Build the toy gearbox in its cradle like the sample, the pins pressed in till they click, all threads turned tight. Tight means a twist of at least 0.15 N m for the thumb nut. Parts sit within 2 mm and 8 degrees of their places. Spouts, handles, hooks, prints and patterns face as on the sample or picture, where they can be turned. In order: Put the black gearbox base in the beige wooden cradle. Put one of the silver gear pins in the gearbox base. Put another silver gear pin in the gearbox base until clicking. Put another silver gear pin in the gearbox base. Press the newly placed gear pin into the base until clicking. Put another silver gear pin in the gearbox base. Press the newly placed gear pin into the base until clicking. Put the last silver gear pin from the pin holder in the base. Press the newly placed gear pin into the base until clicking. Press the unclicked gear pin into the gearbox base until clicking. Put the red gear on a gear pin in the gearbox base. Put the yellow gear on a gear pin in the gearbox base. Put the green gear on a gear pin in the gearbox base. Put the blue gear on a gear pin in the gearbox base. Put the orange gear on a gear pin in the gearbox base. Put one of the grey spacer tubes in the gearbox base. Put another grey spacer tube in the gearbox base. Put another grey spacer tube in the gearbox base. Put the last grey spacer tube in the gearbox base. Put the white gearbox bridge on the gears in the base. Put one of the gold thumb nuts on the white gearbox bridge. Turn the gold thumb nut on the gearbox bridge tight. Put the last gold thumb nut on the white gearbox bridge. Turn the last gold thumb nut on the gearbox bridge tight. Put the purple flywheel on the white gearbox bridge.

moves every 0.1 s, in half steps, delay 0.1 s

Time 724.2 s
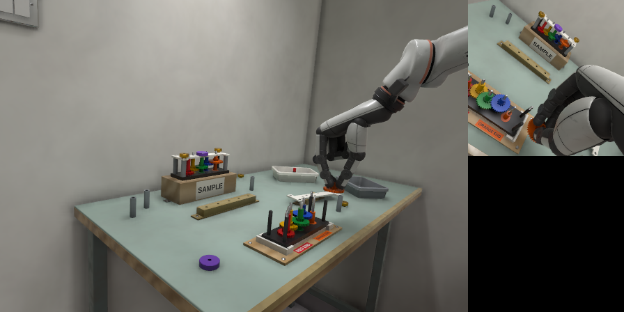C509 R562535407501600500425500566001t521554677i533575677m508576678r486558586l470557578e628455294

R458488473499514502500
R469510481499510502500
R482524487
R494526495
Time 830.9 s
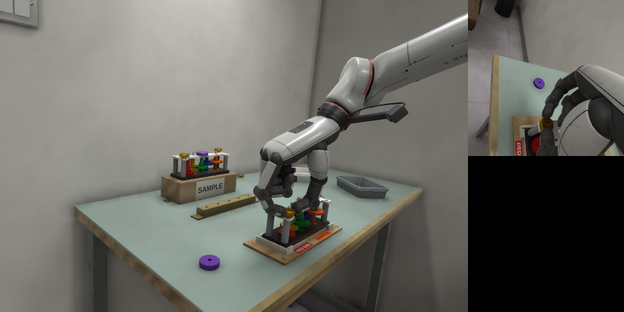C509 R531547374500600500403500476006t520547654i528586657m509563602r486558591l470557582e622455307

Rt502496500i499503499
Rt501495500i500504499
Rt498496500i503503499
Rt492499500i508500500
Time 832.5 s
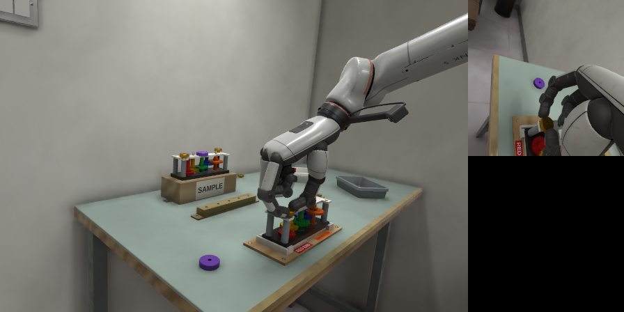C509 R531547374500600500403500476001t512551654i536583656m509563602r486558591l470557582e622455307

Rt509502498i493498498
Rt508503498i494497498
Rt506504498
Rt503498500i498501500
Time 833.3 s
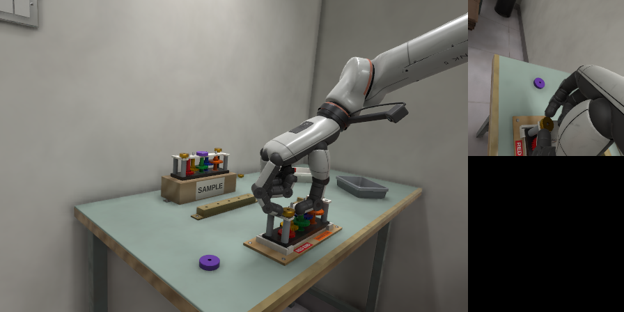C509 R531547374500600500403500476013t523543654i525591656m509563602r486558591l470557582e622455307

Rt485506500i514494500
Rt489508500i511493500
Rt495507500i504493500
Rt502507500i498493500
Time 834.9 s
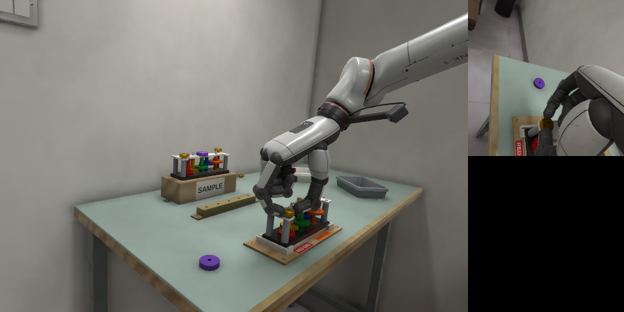C509 R531547374500600500403500476007t522547654i526587657m509563602r486558591l470557582e622455307

Rt501495500i500504499
Rt497497500i504503500
Rt490500500i509500500
Rt485505500i513495500
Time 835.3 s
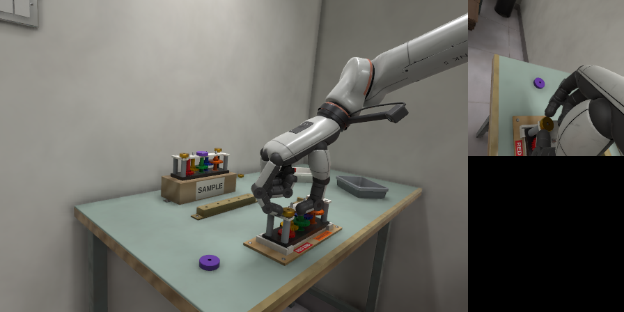C509 R531547374500600500403500476014t523542654i526591656m509563602r486558591l470557582e622455307

Rt486507500i512493500
Rt493507500i507493500
Rt500507499i501494499
Rt504507499i496493498
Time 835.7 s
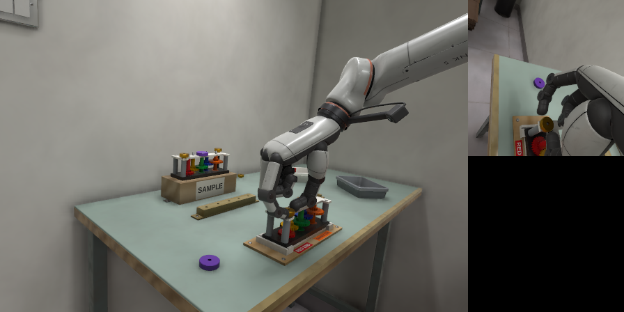C509 R531547374500600500403500476004t507549654i541585656m509563602r486558591l470557582e622455307

Rt505506499i495494498
Rt505503499
Rt505502499i496498499
Rt506501499i495499499
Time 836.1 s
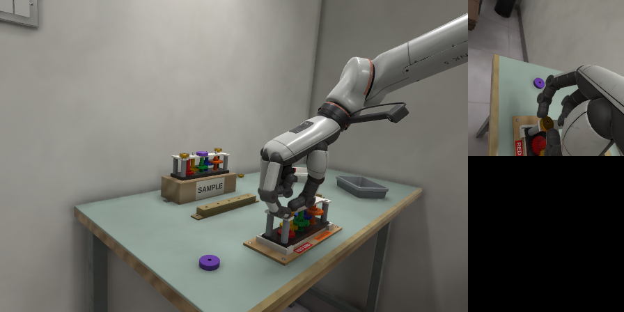C509 R531547374500600500403500476000t509553654i539581656m509563602r486558591l470557582e622455307

Rt507501499i494499498
Rt509501499i494499498
Rt509502498i494498497
Rt509503498i494497497
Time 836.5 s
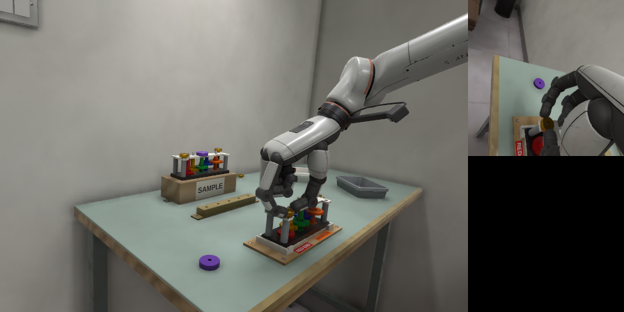C509 R531547374500600500403500476004t515549655i533585657m509563602r486558591l470557582e622455306

Rt507503498i495496497
Rt505503498i497495498
Rt502497500i499502500
Rt501494500i500505500
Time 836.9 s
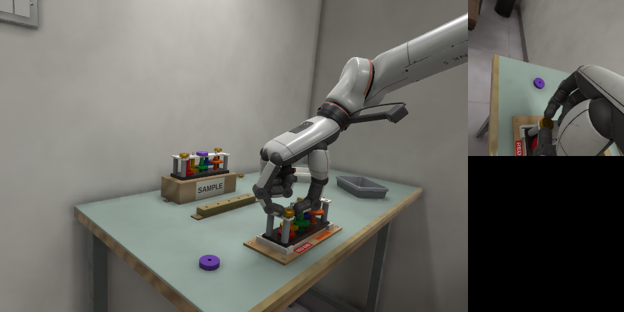C509 R531547374500600500403500476007t523547654i525587656m509563602r486558591l470557582e622455307

Rt498495500i501504499
Rt493498500i507501500
Rt487503500i512497500
Rt485507500i514493500
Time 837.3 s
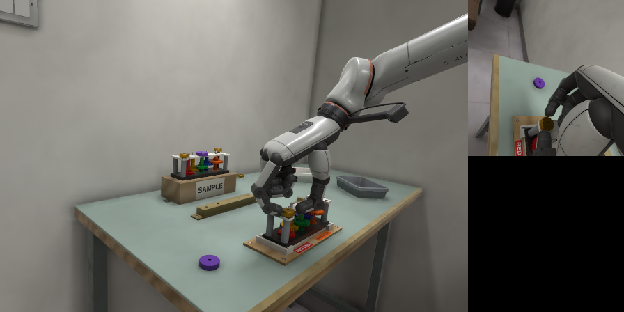C509 R531547374500600500403500476014t521542654i528591656m509563602r486558591l470557582e622455307

Rt490507500i509493500
Rt497507500i503494500
Rt503507500i497494499
Rt505507499i495493498
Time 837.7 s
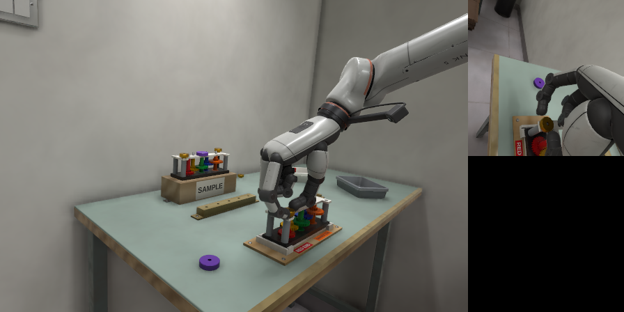C509 R531547374500600500403500476002t507550654i542584656m509563602r486558591l470557582e622455307

Rt505504499i496496498
Rt505502499
Rt506501499i496498499
Rt507501499i495499499
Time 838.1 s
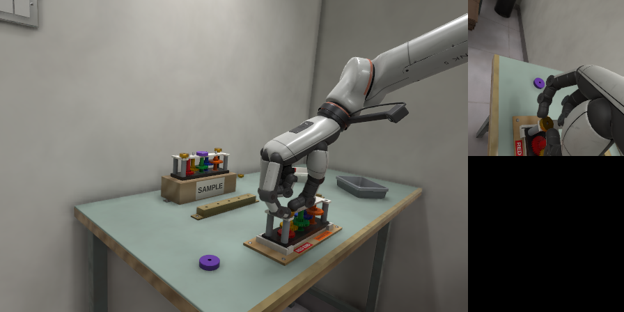C509 R531547374500600500403500476000t510553654i538581656m509563602r486558591l470557582e622455307

Rt508501498i494499498
Rt509501498i493499498
Rt509502498i493498497
Rt508502499i494497498
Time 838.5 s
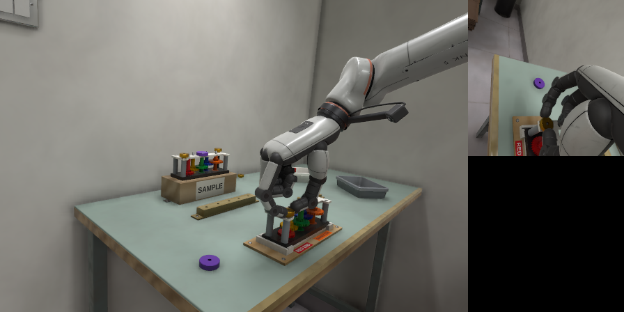C509 R531547374500600500403500476004t516549654i532585657m509563602r486558591l470557582e622455307

Rt507503498
Rt503498500i498501500
Rt501495500i499504500
R503500499t500494500i500504499
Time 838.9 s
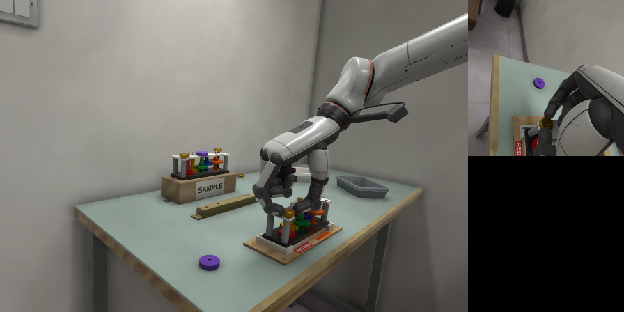C509 R531547374500600500403500476007t523547654i525588657m509563602r486558591l470557582e622455307

Rt496496500i505502499
Rt490501500i511499500
Rt485506500i514495500
Rt486508500i511493500
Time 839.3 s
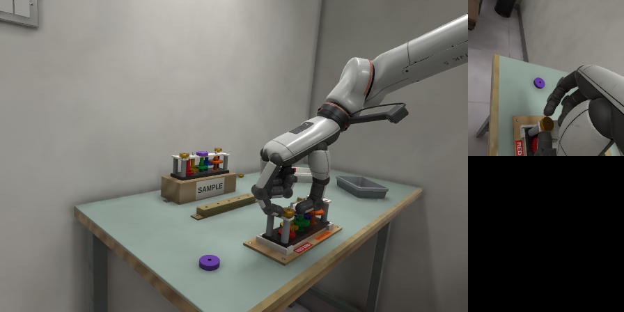C509 R531547374500600500403500476014t519542654i531591656m509563602r486558591l470557582e622455307

Rt494507500i505493500
Rt501507499i499493499
Rt505507499i496493499
Rt506505500i496495499
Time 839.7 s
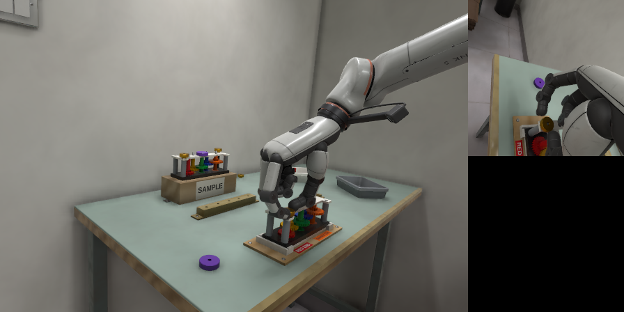C509 R531547374500600500403500476000t507551654i541582656m509563602r486558591l470557582e622455307

Rt505503500
Rt505502499i496499499
Rt506501498i495499498
Rt508500498i494500498
